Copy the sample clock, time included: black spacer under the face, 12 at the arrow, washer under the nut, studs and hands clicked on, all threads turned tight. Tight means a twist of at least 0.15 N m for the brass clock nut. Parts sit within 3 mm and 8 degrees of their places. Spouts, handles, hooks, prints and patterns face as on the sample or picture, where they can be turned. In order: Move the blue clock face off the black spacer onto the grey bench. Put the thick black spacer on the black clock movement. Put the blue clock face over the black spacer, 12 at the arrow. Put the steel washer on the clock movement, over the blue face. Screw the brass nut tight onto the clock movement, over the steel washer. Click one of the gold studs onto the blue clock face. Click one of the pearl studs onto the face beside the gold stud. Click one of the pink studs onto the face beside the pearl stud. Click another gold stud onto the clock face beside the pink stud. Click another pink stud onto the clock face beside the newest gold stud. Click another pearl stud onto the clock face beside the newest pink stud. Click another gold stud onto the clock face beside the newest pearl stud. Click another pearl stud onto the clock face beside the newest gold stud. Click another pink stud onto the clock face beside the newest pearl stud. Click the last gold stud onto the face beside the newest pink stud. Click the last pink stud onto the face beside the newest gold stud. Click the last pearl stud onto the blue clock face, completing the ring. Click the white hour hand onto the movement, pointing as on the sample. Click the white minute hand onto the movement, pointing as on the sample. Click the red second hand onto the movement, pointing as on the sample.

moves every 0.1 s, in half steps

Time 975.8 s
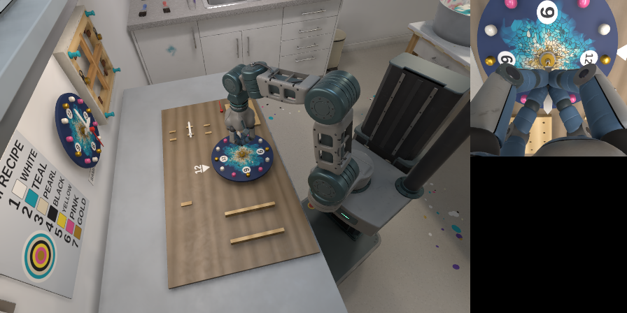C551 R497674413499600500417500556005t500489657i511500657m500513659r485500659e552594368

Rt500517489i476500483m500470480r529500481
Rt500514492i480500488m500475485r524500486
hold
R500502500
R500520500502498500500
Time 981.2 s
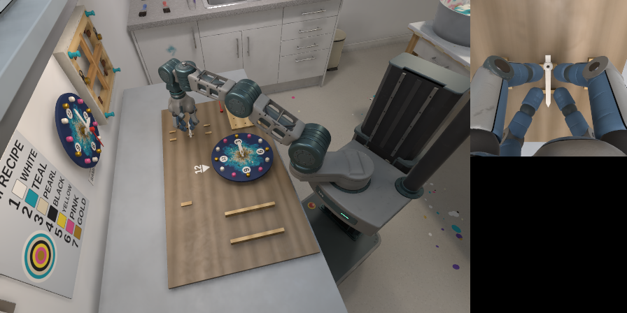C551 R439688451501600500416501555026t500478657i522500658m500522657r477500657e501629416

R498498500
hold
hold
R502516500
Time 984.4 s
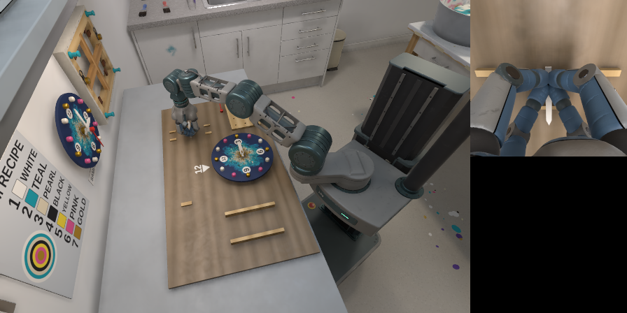C551 R439699451500600500416500555004t500488657i511500657m500511658r488500658e502629415

Rt500508496i487500493m500486492r513500493
Rt500509495i485500492m500485491r514500492
Ri484500491m500483491r515500491
Rt500510494i483500490m500482489r516500490
R500496500t500511494i482500490m500481489r518500490
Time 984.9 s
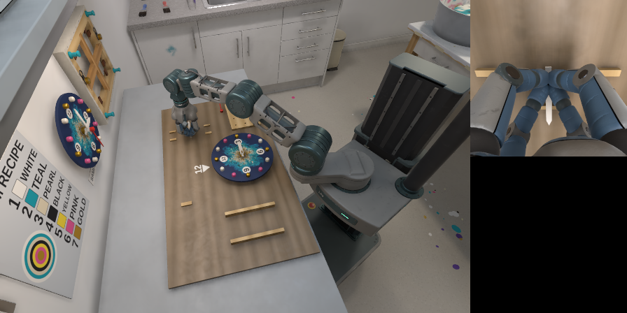C551 R439699451500600500416500555004t500488657i511500657m500511658r488500657e502629415

R502488498500498500500t500512494i481500489m500480488r519500489
R513476492500490500500t500513493i480500488m500479487r520500488
R533470480500476500500i479500487m500478486r521500487
R553464464500460500500t500514492i477500486m500477485r522500486
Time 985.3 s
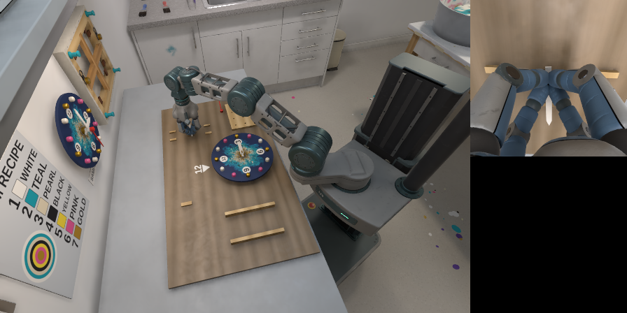C551 R442695450500600500412500548004t500489657i511500658m500511658r488500657e504624413

R571454451500444500500t500515491i476500485m500475484r523500485
R584452445502434498500i475500484r524500485
R591456441502430498500t500516490i474500483m500473482r525500483
R593464439500428498500t500517490i473500482m500472482r526500483
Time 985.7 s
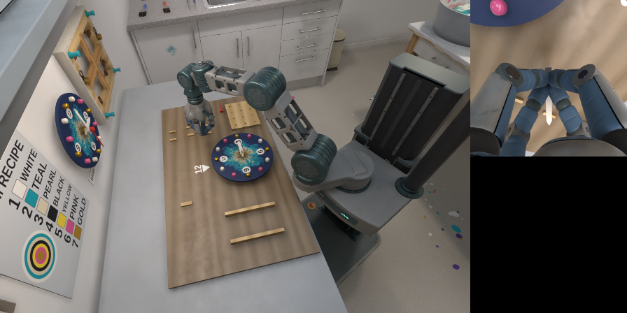C551 R459686439499600501400499505004t500489657i510500658m500511658r488500657e519608399

R595468439500426498500t500518489i472500481m500471480r527500481
R594470437500426498500i471500480m500470480r528500481
R594472437500426498500t500519488i471500479m500470479r529500480
R595474439500426498500
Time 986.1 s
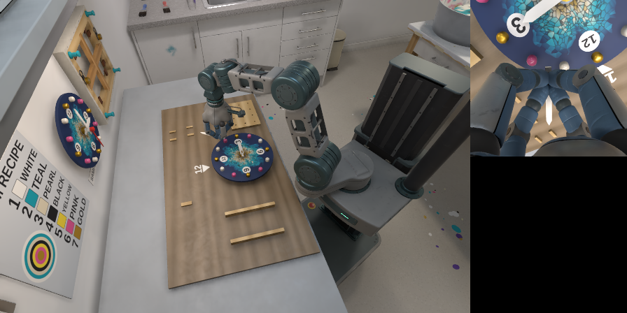C551 R478679426498600500412499453004t500489657i510500658m500511658r488500657e536596385

R593474439499428496500
R580476447501438496500
R560482461502452498500
R536490475500470498500
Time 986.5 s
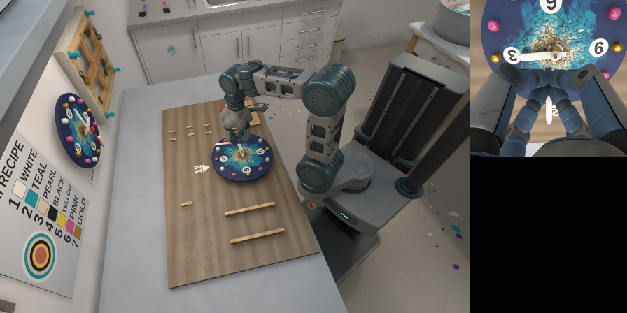C551 R495675415499600501440500420004t500489657i510500658m500511658r488500657e552592372

R517496491
hold
R498498500500500498500
R498498500
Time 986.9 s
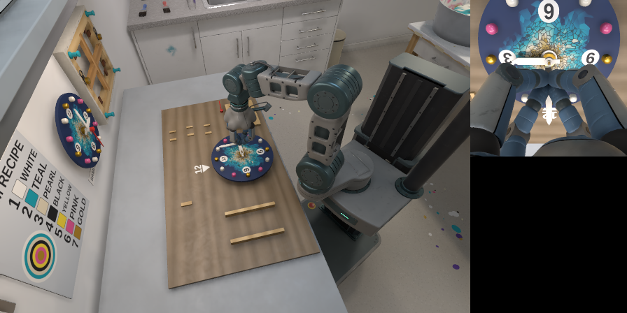C551 R497674414500600500445500417004t500489657i510500658m500511658r488500657e553592371

hold
R500504500
R500518500
R502536498
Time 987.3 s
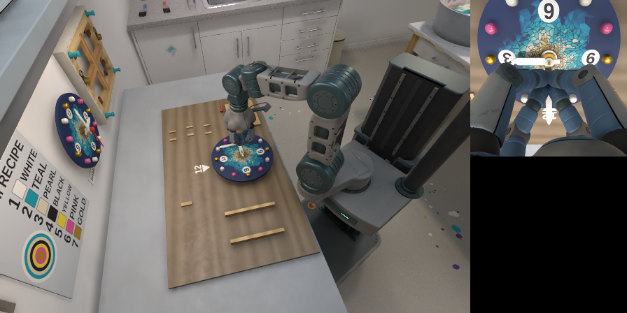C551 R497675413500600500445500416004t500489657i510500658m500511658r488500657e553592371

R500546500
R500546500
R500536500
R500524500
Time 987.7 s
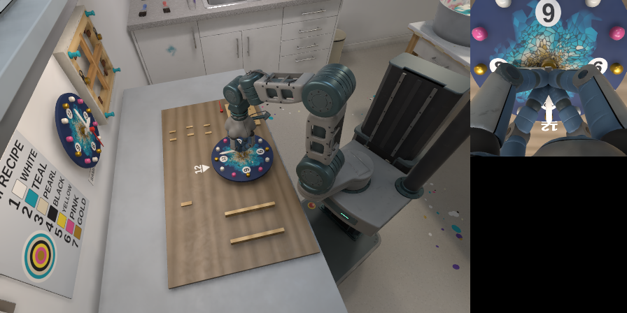C551 R497685414500600500445500417004t500489657i510500658m500511658r488500657e550592373

R502512498
hold
R500500500
hold
hold
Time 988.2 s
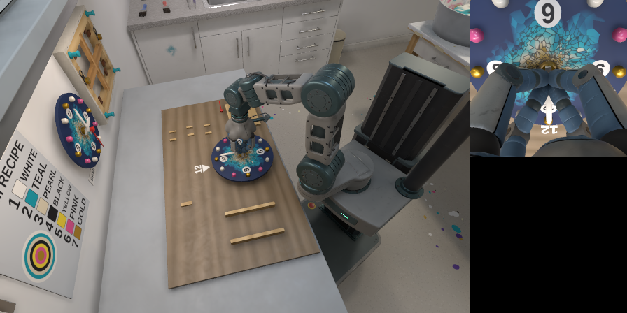C551 R497686413500600500445500417004t500489657i510500658m500511658r488500657e550592373

R500510500
R500520500
R500526500
R500530500
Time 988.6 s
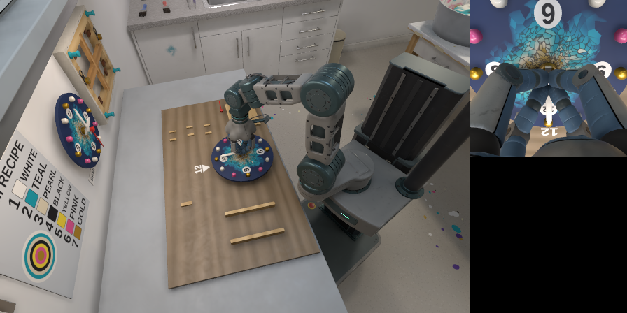C551 R497688413499600500445500416004t500489657i510500657m500511658r488500657e549592374

R500532500
hold
hold
R498518500
R498506500
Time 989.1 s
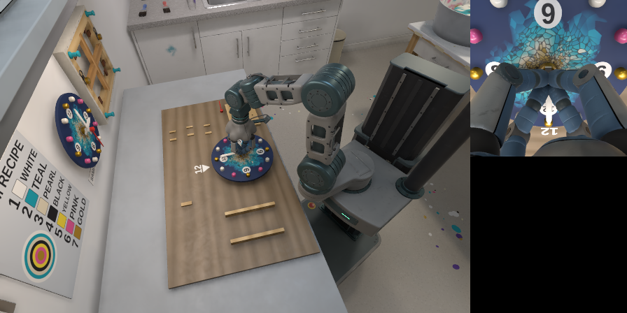C551 R497688413499600500445500416004t500489657i511500657m500511658r488500657e549593374

R500500500
R500494500
hold
hold
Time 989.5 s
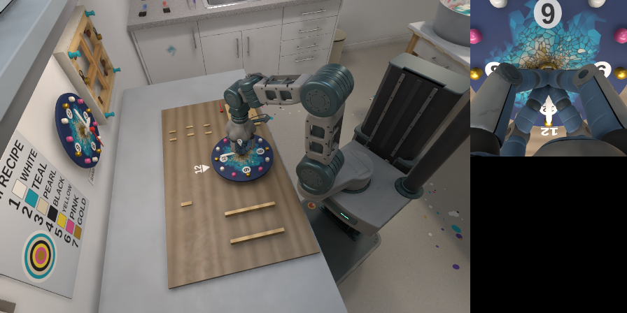C551 R497687413500600500445500417004t500489657i511500657m500511658r488500657e550593374

hold
R500500500i471500480r528500480
R500502500t500512492i480500486m500479485r520500486
Rt500499498i497500496m500496495r503500496
R500498500t500490501i510500500m500509500r491500500
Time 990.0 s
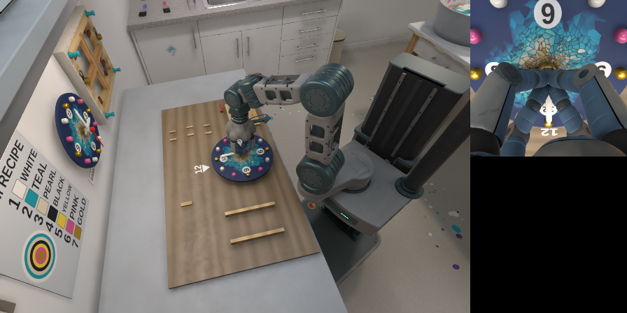C551 R497688413500600500445500417005t500488656i511500657m500512657r488500657e550592374

R500482500t500489502i512500501m500511501r489500501
R499470504500502500500t500494502i509500502m500508501r492500502
R491474528500514500500i503500501m500503500r497500501
R482488558500532500500r501500500
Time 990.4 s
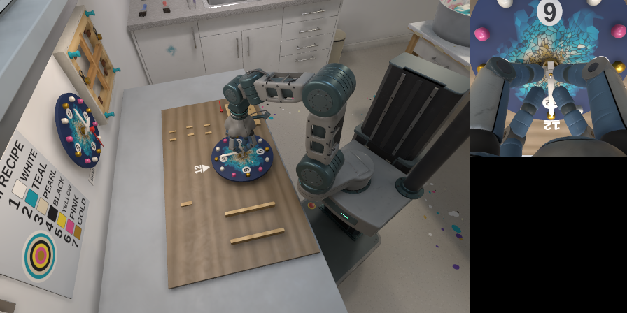C551 R496683415500600500442500419022t500480658i521500658m500520657r479500658e550592374

R474500584498548500500
R471508599498558500500
R468510605500562500500
R466512606502562500500
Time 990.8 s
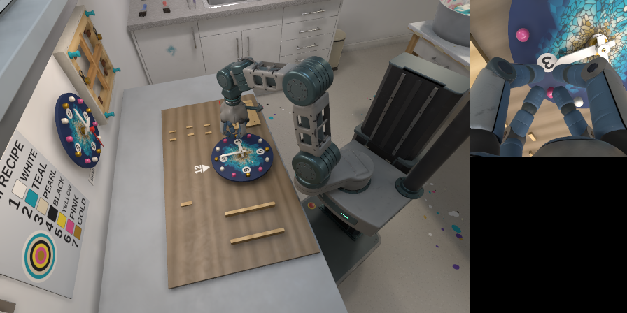C551 R490684435500600499415500447021t500480658i520500658m500520657r480500657e540595388

R468512605502560502500
R468512605500560502500e455538577
R468510605500562502500e457540581
R467510603500562502500
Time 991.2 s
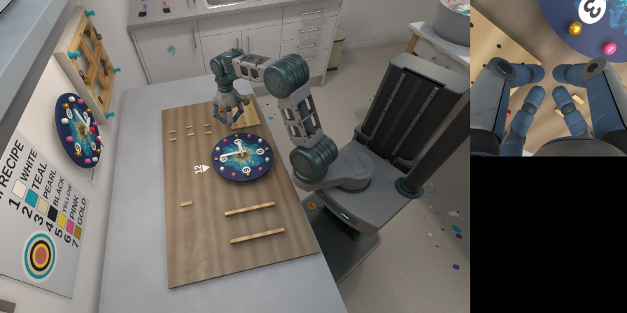C551 R483686457500600499401500490021t500480658i520500658m500520657r481500657e530603405

R468510607502562502500
R468512607502562502500
R467512601500560502500
R470510595500554502500
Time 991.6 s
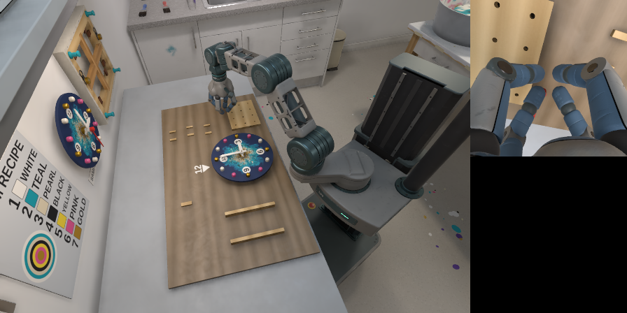C551 R476688479500600500406500534021t500480658i520500658m500520657r481500657e522613425

R477508577502544502500
R483506554502532502500
R490502526500516502500
hold
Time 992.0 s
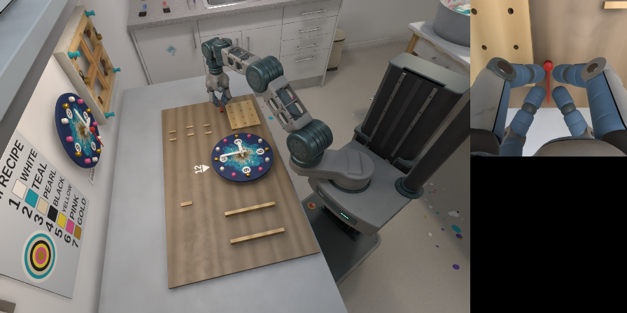C551 R473690491500600500417500556021t500480658i520500658m500520657r481500657e519621436

hold
hold
hold
R500518500
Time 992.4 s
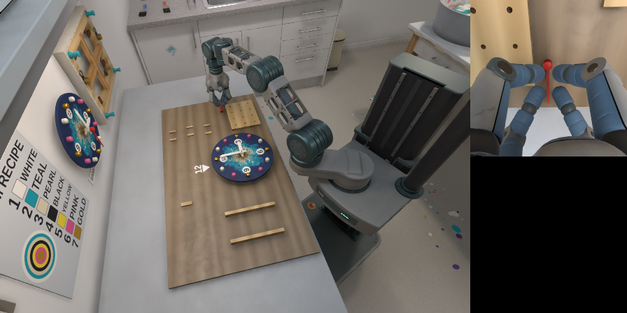C551 R473690491500600500417500556021t500480658i520500658m500520657r481500657e519620436

R498536498
R497544496
R499540496
R502534498
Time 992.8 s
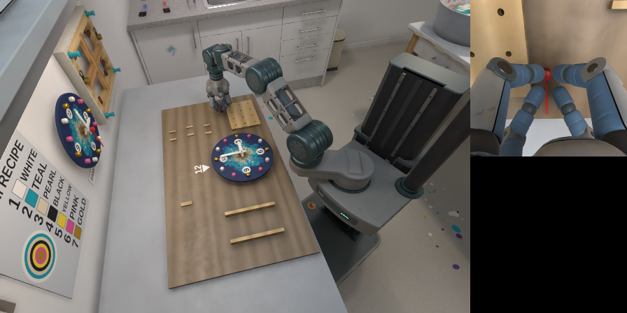C551 R472698491500600500417500556021t500480658i520500658m500520657r481500657e518622436

R500526500
R500514500
hold
R500502500
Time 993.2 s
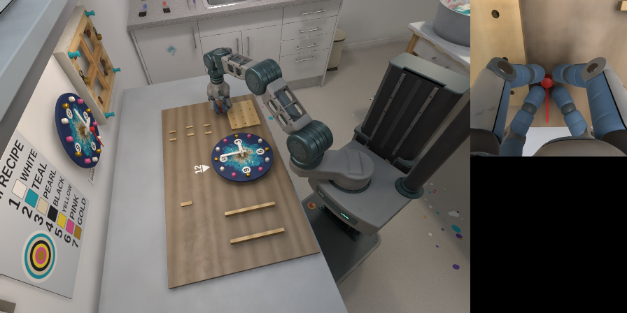C551 R472701491500600500417500556021t500480658i520500658m500520657r481500657e518623436

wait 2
Rt500505500i495500500m500496500r505500500
hold
Rt500506500i494500500m500496500r505500500
Rt500506500i494500500m500496500r505500500
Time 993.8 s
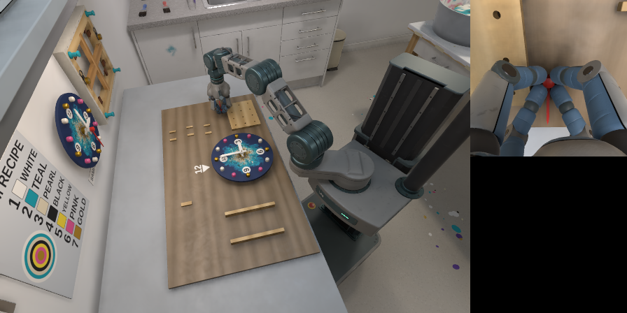C551 R473701490500600500417500556014t500484658i516500658m500516657r484500658e518623436

Rt500507499i499500499m500496500r500500499
Rt500502499i500500499m500498500r500500499
Rt500505497i493500497m500496498r507500497
Rt500507496i489500495m500492496r511500496
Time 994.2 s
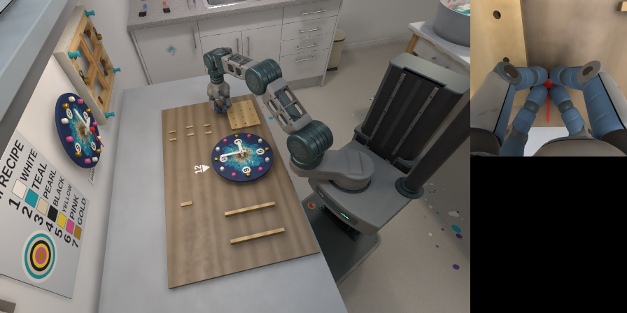C551 R473701491500600500417500556011t500485658i515500658m500515658r485500658e518623436

Rr510500496
Rm500493496
hold
hold
hold
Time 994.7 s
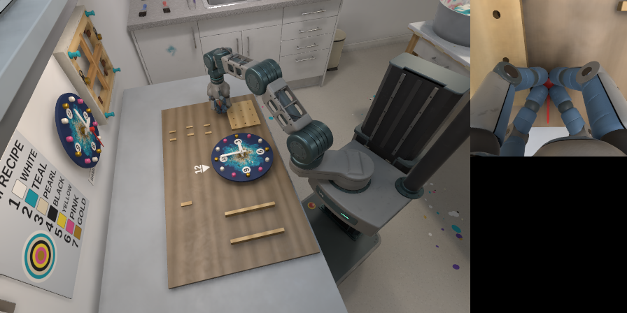C551 R473701491500600500417500556010t500485658i515500658m500515657r486500658e518623436

hold
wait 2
R498498500
R498490500
R499476496
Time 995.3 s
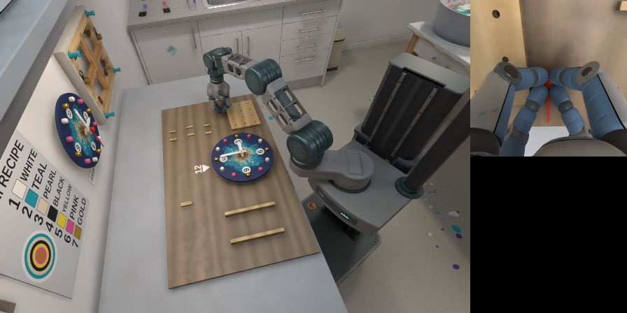C551 R472700491500600500417500556010t500486658i515500658m500515657r486500658e518623436

R504462489500504500500
R511460468500518500500
R520466438500536500500
R528470414500550498500
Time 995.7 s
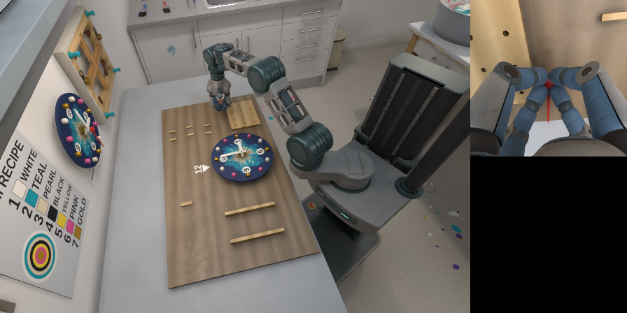C551 R474694486499600500422500563010t500486658i515500658m500515657r486500658e521617429

R530470403500556498500
R532470403500558498500e528458408
R531470401500558498500
R531472399500556500500
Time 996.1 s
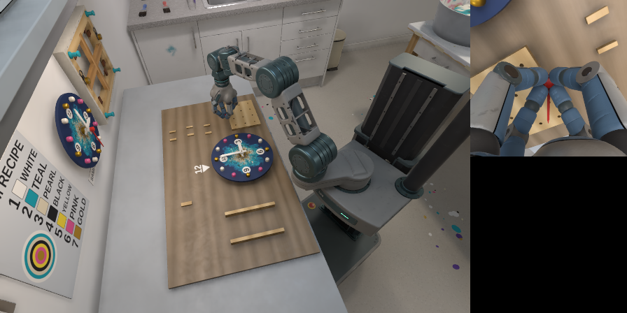C551 R481687463500600501458499591010t500486658i515500658m500515657r486500658e527607409

R531476401500556500500
R533476401498558498500
R531476401498558498500
R531478401498558498500
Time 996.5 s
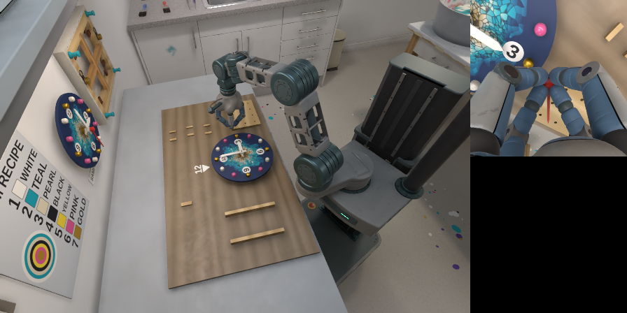C551 R488682443500600501498499600010t500486658i515500658m500515657r486500658e536599391

R531478401498558498500
R530478403500556498500
R528478408500554500500
R525480421500548500500
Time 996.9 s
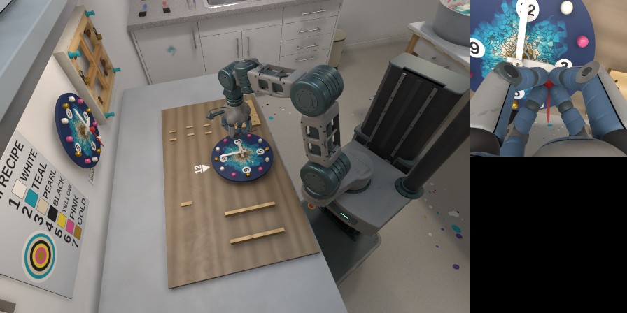C551 R493678425500600501534499594010t500486658i515500658m500515657r486500658e546595375

R520486440498536498500
R512492463498522498500
hold
R501498496
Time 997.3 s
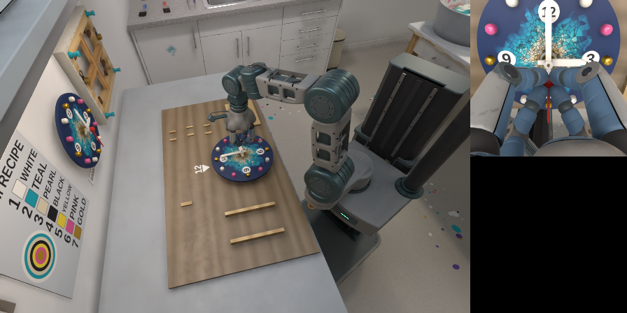C551 R497675413500600500554500584010t500486658i515500658m500515657r486500658e551593369

hold
hold
R500516502
R500534502
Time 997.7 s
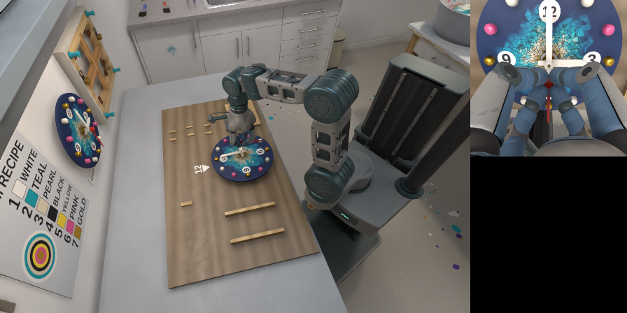C551 R497677413500600500554500584010t500486658i515500658m500515657r486500658e551593369

R498542502
R500540500
R500532500
R500522500
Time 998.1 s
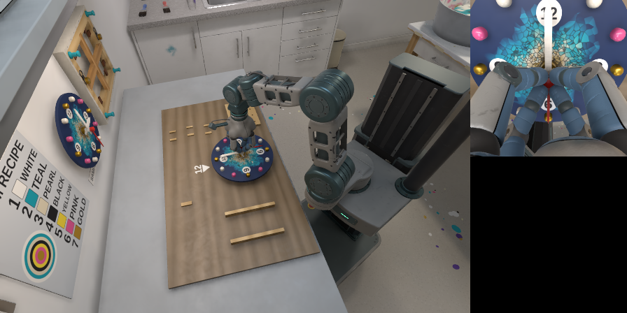C551 R497685414500600500554500584010t500486658i515500658m500515657r486500658e549594371

R500512500
hold
hold
R500510500t500508496i488501494m500490494r512501494
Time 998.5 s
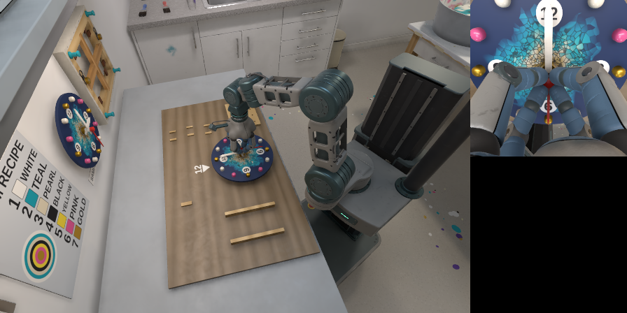C551 R497686413500600500554500584010t500486658i514500658m500515657r486500658e549594371

R500522500t500514493i479501489m500481489r521501488
R500528500t500520488i470500481m500472482r530500480
R500534500t500521487i470500480
R500534500t500520488
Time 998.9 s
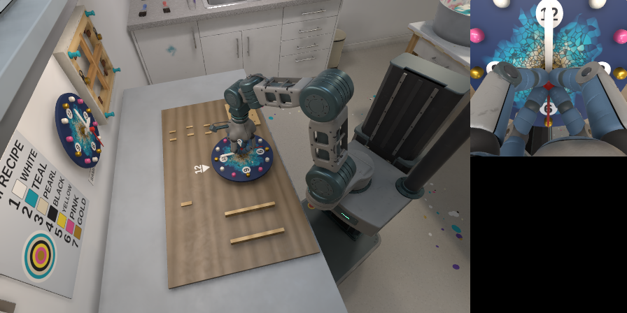C551 R497687413499600500554500584008t500487657i513500657m500514656r487500657e548594371

hold
hold
R500516500
R500504500
R500498500
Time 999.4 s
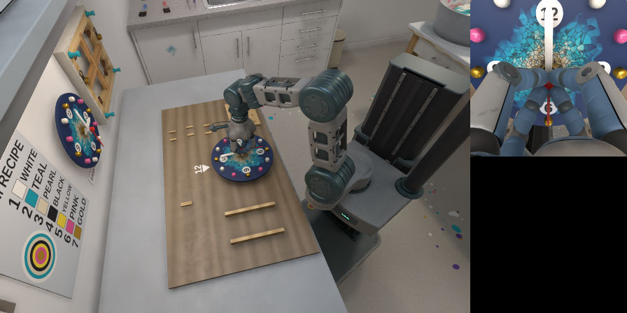C551 R497687413500600500554500584008t500487657i513500657m500514656r486500657e549594371

R500494500
R500494500
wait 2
R500500500t500510495i484500492m500486493r516500492
R500502500t500499500i501500500m500501500r499500500
